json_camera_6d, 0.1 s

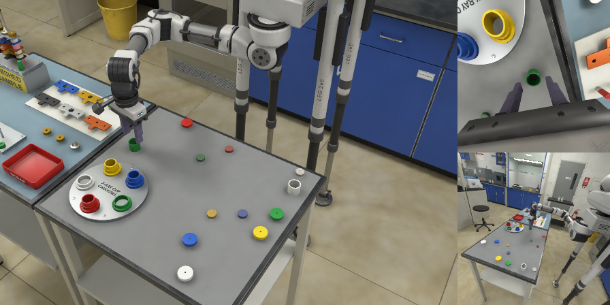R -284 -54 1392, 0 73 68, -74 -46 49, 48. Base. Camera 972, 0 -73 -69
{"arm": {"position": [-0.284, -0.054, 1.392], "rotation": [-0.676, 0.502, -0.540, -0.737, -0.464, 0.492], "gripper": 0.048}, "base": [0.000, 0.000, 0.000]}

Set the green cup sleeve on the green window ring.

{"arm": {"position": [-0.284, -0.042, 1.403], "rotation": [-0.676, 0.501, -0.540, -0.737, -0.464, 0.492], "gripper": 0.048}, "base": [0.000, 0.000, 0.000]}
